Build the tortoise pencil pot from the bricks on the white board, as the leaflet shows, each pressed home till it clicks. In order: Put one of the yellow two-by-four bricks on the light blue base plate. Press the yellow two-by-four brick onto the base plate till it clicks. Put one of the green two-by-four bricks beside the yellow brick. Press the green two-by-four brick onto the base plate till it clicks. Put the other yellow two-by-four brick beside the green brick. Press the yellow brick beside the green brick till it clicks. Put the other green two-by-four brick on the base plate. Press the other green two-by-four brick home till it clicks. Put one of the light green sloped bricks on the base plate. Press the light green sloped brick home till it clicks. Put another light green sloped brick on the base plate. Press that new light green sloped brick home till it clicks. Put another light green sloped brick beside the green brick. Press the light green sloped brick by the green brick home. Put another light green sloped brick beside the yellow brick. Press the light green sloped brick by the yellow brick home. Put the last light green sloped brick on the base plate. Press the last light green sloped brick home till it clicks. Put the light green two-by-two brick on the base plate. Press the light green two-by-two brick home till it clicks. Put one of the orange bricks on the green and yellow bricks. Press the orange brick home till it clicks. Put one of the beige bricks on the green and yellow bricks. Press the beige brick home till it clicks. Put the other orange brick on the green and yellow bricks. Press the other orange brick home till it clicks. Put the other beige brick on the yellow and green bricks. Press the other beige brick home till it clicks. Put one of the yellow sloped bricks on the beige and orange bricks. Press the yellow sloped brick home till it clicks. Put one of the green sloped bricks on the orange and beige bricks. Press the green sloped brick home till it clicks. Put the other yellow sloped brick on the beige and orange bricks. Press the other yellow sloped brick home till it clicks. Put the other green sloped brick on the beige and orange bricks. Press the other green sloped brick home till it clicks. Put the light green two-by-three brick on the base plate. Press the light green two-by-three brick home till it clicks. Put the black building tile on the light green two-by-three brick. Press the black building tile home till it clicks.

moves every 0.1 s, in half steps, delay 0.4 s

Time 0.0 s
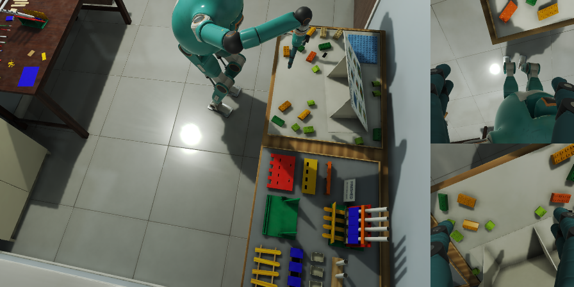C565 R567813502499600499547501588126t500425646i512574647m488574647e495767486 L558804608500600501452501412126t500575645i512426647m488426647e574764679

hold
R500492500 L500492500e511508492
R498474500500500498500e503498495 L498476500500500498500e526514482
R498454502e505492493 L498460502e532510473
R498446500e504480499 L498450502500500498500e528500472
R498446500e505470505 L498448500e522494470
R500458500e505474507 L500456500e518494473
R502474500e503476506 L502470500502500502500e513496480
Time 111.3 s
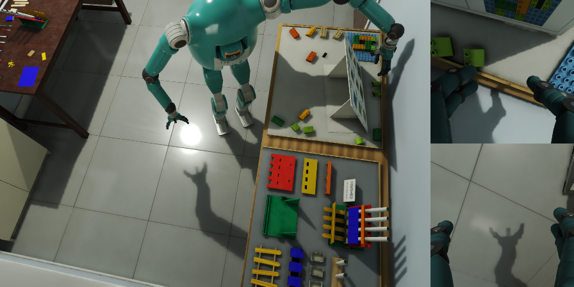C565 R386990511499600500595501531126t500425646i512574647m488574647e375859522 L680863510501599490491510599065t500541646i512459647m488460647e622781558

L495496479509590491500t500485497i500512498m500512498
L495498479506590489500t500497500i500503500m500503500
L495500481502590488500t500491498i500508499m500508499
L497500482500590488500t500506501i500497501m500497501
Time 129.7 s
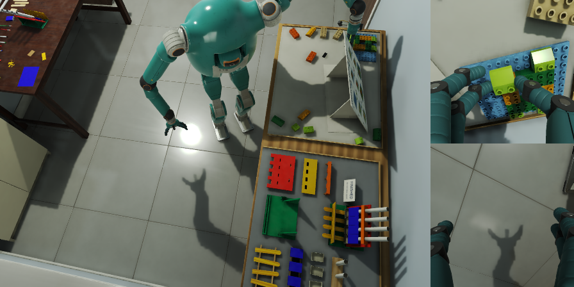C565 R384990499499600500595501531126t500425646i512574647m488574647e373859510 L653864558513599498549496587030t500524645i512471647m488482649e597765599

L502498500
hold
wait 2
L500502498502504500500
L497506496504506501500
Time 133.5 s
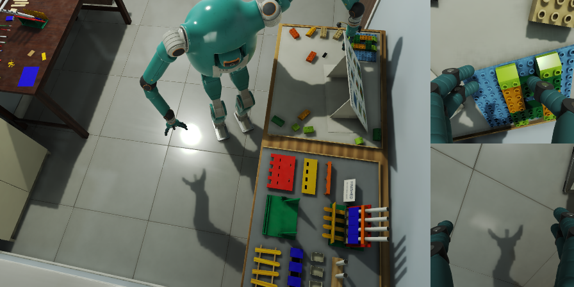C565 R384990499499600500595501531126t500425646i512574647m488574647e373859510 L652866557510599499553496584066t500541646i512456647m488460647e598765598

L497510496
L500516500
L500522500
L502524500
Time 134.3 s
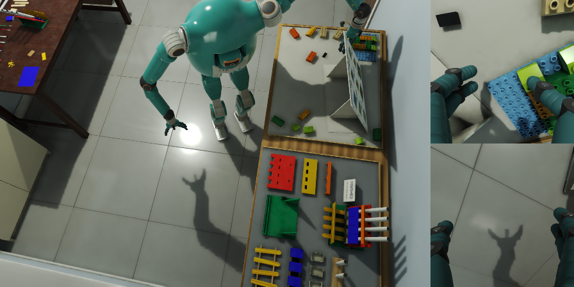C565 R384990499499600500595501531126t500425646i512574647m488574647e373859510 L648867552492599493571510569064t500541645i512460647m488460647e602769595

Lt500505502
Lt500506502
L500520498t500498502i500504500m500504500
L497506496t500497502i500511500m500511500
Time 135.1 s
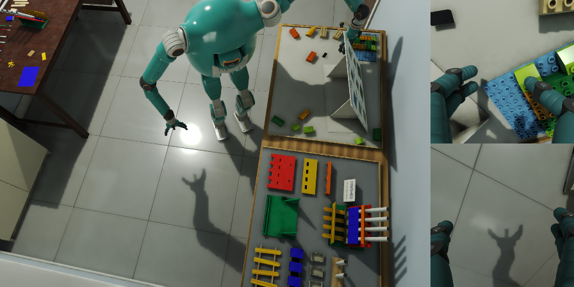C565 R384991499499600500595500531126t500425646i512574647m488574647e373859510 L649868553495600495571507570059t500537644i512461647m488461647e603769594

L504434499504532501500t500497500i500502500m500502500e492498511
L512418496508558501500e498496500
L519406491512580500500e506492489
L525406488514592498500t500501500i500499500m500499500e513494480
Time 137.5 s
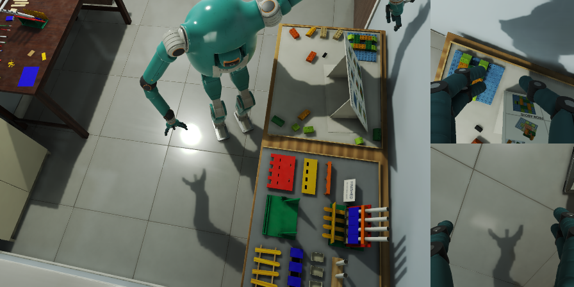C565 R384990499499600500595501531126t500425646i512574647m488574647e373859510 L687816539527596497509494401043t500531646i512471647m488471646e609768582

B508493502
L499500496 B512491503
B515488504
B519486505
B522483506
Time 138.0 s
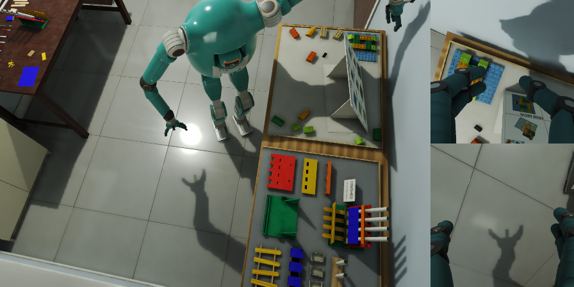C565 R383990497499600500595501532126t500425646i512574647m488574647e373859509 L687816538527596497509494401043t500531646i512471647m488471646e609768582

B526480506
B529478507
B531476507
B534474508
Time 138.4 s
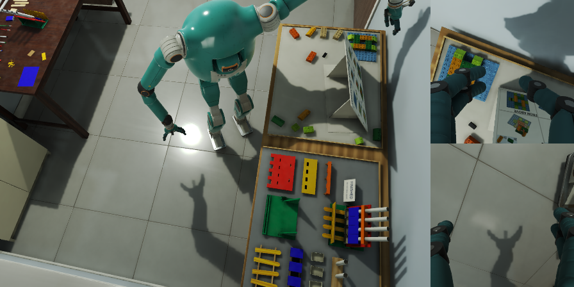C565 R381990488499600500594501533126t500425646i512574647m488574647e371859500 L684816532527596497511494401043t500531646i512471647m488471646e606768576

B536472509
B539470510
B542469510
B544467511
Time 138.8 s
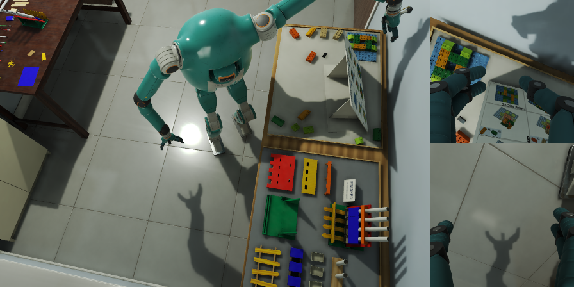C565 R377990471499600500594501535126t500425646i512574647m488574647e367859483 L679816521527596498513494401043t500531646i512471647m488471646e600768564

B546466511
B547464512
B549463512
B550462512
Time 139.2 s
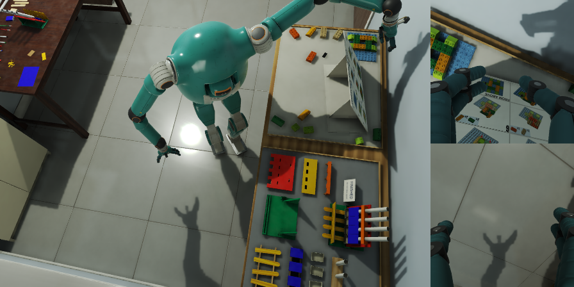C565 R373990447499600500593501537126t500425646i512574647m488574647e362859460 L673816507528596499516494401043t500531646i512471647m488471646e593768547

B551462512
B551461513
B552460513
B553460513
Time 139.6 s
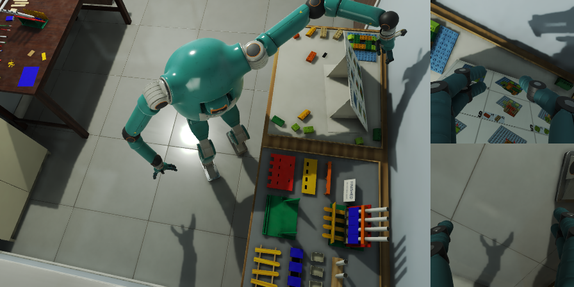C565 R368990419499600500591501541126t500425646i512574647m488574647e357859432 L666816489528596500519494402043t500531646i512471647m488471646e585768527

B553460513
B552460513
B552460512
B552461512
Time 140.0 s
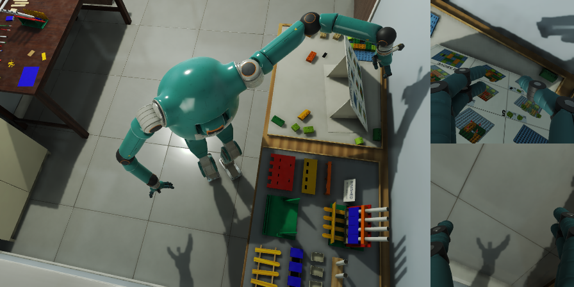C565 R364990388499600500590501544126t500425646i512574647m488574647e352859401 L659816470528596501523494403043t500531646i512471647m488471646e577768505

B551462512
B549463512
B548464512
B546465512
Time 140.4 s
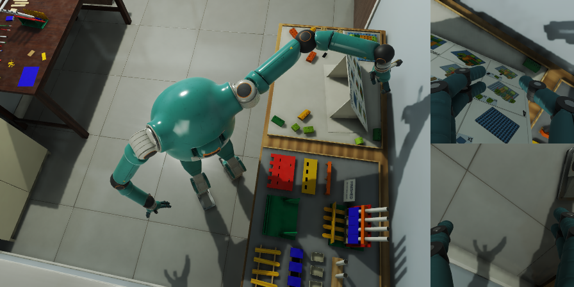C565 R361990357499600500588501548126t500425646i512574647m488574647e349859370 L653816450528596502526494404043t500531646i512471647m488471646e569768482

B545466511
B543467510
B540469510
B538471509
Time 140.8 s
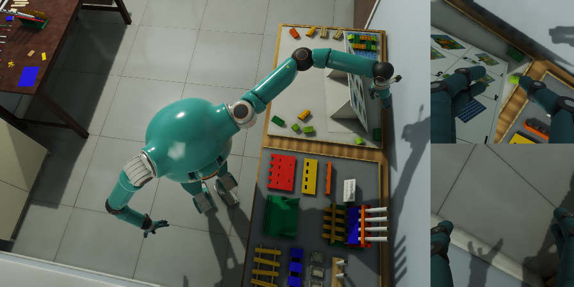C565 R360990328499600500586501551126t500425646i512574647m488574647e347859340 L648816431528596503530494405043t500531646i512471647m488471646e563768460

B535473509
B533475508
B530478507
B527480506
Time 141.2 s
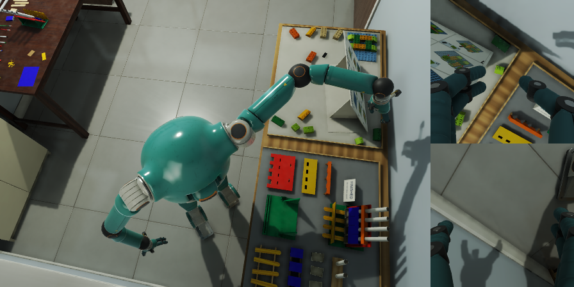C565 R359990303499600500585501553126t500425646i512574647m488574647e346859313 L644816414527596504533494406043t500531646i512471647m488471646e559768440

B524482506
B521484506
B517486505
B513489503
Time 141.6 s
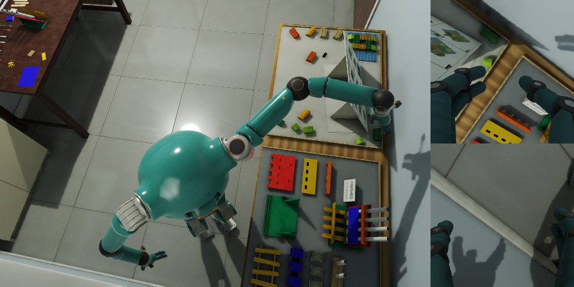C565 R360990284499600500583501555126t500425646i512574647m488574647e346859293 L642816402527596505535494406043t500531646i512471647m488471646e556768425

B510492502
B507495501
hold
hold
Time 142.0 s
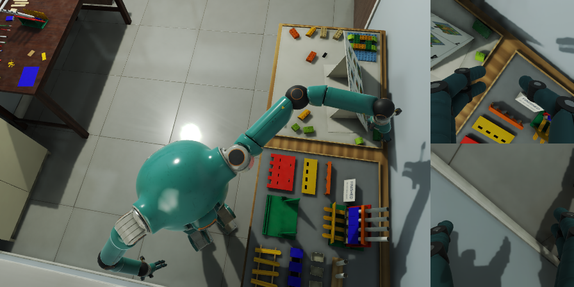C565 R360990272499600500582501557126t500425646i512574647m488574647e347859280 L640816394527596505536495407043t500531646i512471647m488471646e554768416

hold
hold
hold
L492522503
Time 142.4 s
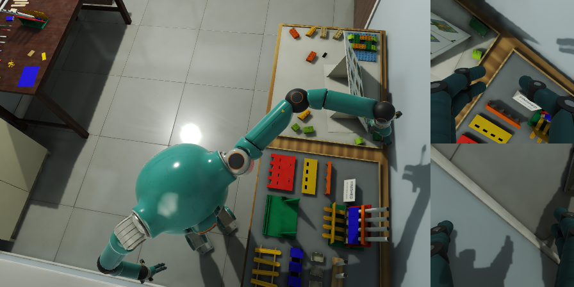C565 R360990269499600500582501557126t500425646i512574647m488574647e347859276 L640816392527596505537495407043t500531646i512471647m488471646e553768412

L485546508
L480570515
L479588519
L478596526
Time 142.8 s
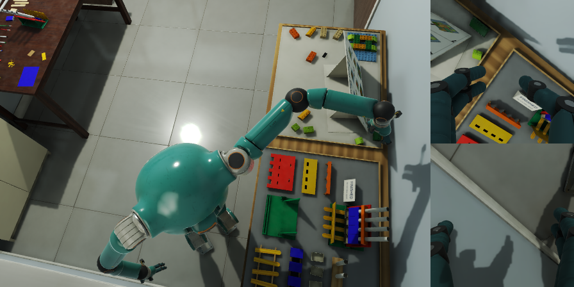C565 R360990269499600500582501557126t500425646i512574647m488574647e347859276 L640817392527596505537494407043t500531646i512471647m488471646e553768412

L480598531e488510516
L485596539e496514511
L492592544e503514504
L497582547
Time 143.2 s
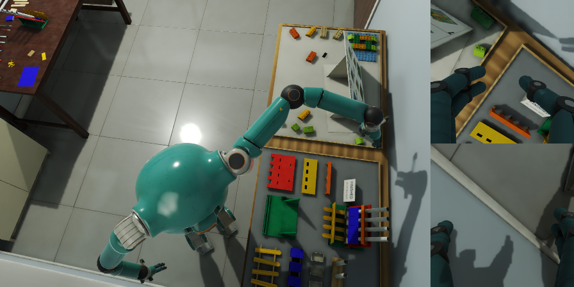C565 R360990269499600500582501557126t500425646i512574647m488574647e347859276 L636833396527596505537495407043t500531646i512471647m488471646e549768416

L501570544
L504550538
L504532528
L502516514
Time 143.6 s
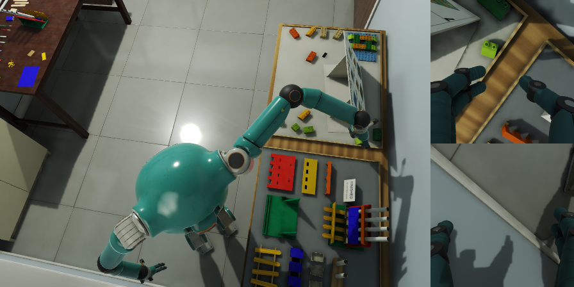C565 R360990269499600500582501557126t500425646i512574647m488574647e347859276 L633853405527596505537494407043t500531646i512471647m488471646e548771418

hold
hold
hold
L504506501
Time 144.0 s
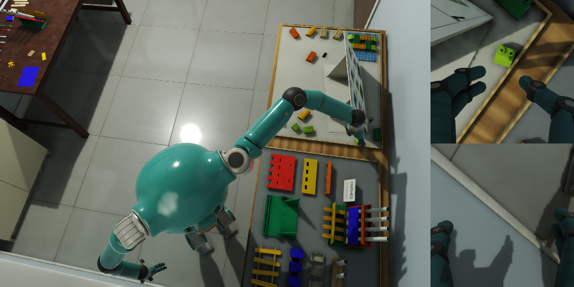C565 R360990269499600500582501557126t500425646i512574647m488574647e347859276 L633863412527596505537494407043t500531646i512471647m488471646e551773416

L512512502
L520522501
L522530501e534502459
L522530501e536502454
L521528503e534506455
L518520501
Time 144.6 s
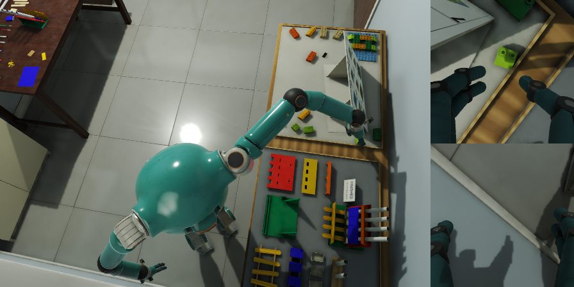C565 R360990269499600500582501557126t500425646i512574647m488574647e347859276 L635864412527596505537494407043t500531646i512471647m488471646e553773415

L512516502
hold
hold
hold
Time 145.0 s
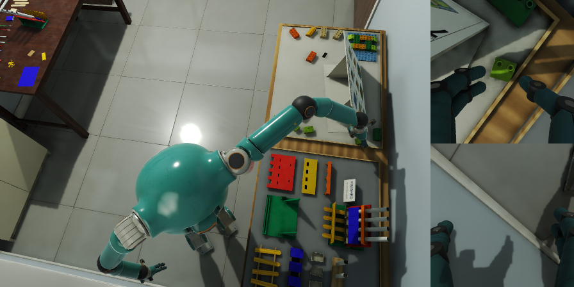C565 R360990269499600500582501557126t500425646i512574647m488574647e347859276 L639871412527596504537494407043t500531646i512471647m488471646e560774406

hold
L500502500
L500504500
hold
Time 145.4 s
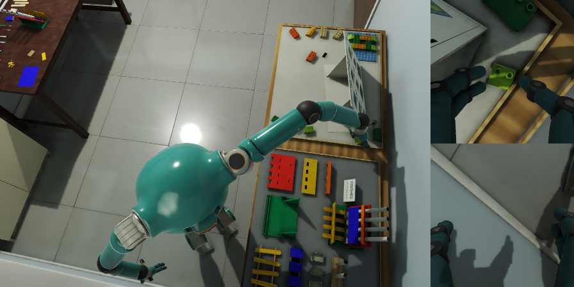C565 R360990269499600500582501557126t500425646i512574647m488574647e347859276 L641873413527596505537494407043t500531646i512471647m488471646e563775402

hold
hold
Lt500493500i500512501
Li500513501
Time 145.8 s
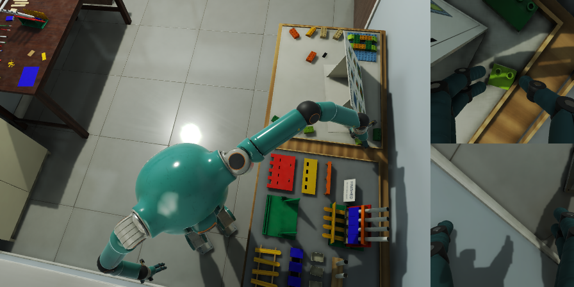C565 R360990269499600500582501557126t500425646i512574647m488574647e347859276 L641873413527596505537494407043t500531646i512471647m488471646e563776402

Li500513500
Li500515498
Lt500498500i500516497
Lt500496499i500516496
Lt500494499
Lt500491498
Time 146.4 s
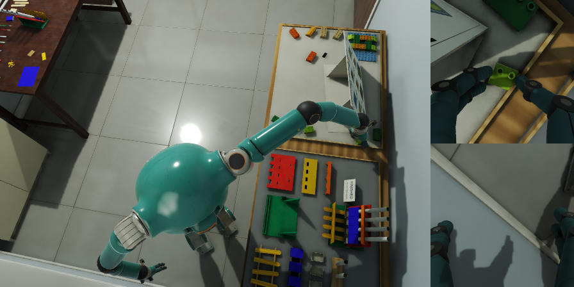C565 R360990269499600500582501557126t500425646i512574647m488574647e347859276 L641873413527596505537494407032t500525646i512480648m488471646e563776402

Lt500489497
Lt500487496
hold
hold
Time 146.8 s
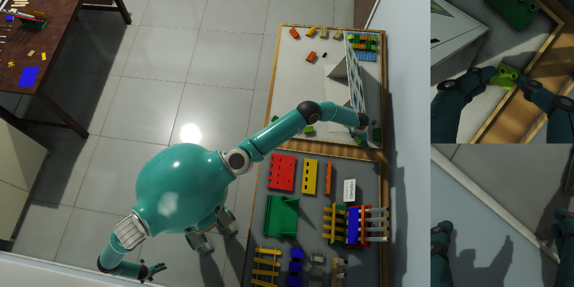C565 R360990269499600500582501557126t500425646i512574647m488574647e347859276 L641873413527596505537494407032t500527646i512484649m488471646e563776402

L500492498
L498482498
L487470492e472480530
L475458481e463468538
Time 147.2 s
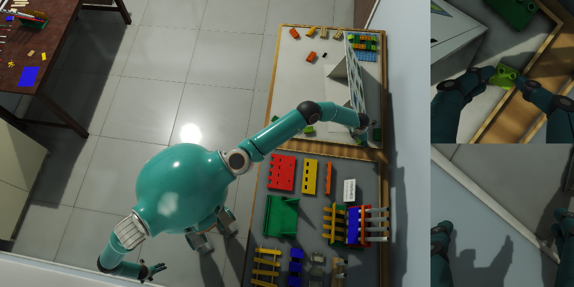C565 R360990269499600500582501557126t500425646i512574647m488574647e347859276 L641873413527596505537494407030t500524646i512483649m488471646e563776402

L466434465t500508503
L466414450t500510503
L472400446
L478398445
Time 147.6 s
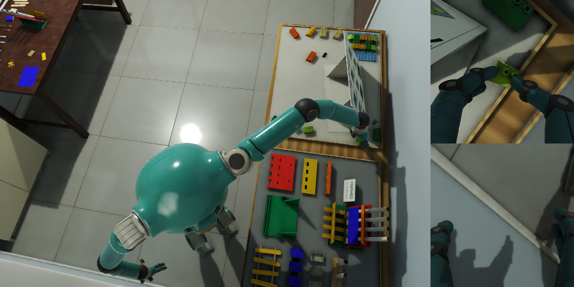C565 R360990269499600500582501557126t500425646i512574647m488574647e347859276 L640870412527596505537494407019t500517643i512489647m488471646e560774405

L484396448t500501500i500501500e470480519
L491394453498500500500e480488513
L498390456e490490503
L502392461e501492494
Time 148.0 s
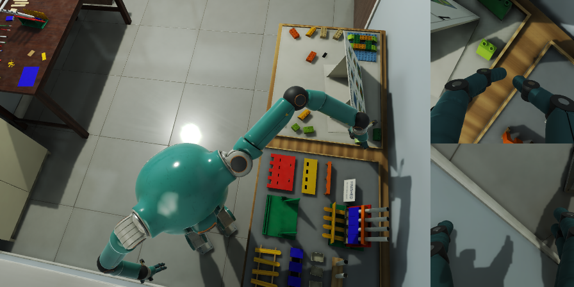C565 R360990269499600500582501557126t500425646i512574647m488574647e347859276 L633853403527596505537494407022t500523645i512497644m488471646e550765414

L505400467e509496491
L506414475e512500488
L506434483
L504456489
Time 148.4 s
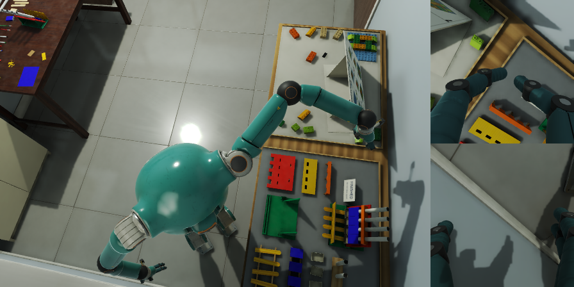C565 R360990269499600500582501557126t500425646i512574647m488574647e347859276 L631830392528596504537494407022t500524645i512498644m488471646e545762416

L503478495
hold
hold
L500500500
